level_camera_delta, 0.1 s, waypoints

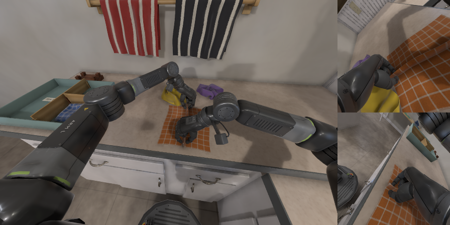R 62 416 259, 0 100 1, -99 0 16, 4, tips 15 33 124, 16 60 125, 7 43 74, -10 40 65, -21 39 59. L 100 417 475, 0 100 0, -99 0 16, 0, tips 16 -37 123, 16 -57 124, 7 -43 72, -10 -40 64, -21 -39 58. Base. Head 8 42. Camera 431, 0 69 72, 100 1 0

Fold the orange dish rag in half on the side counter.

R500504502499501500496t501514496i502487496m500500498r499500496l500500497 L500504500t501486495i502513495m500500498r500500498l501500498 B500499500 E502500
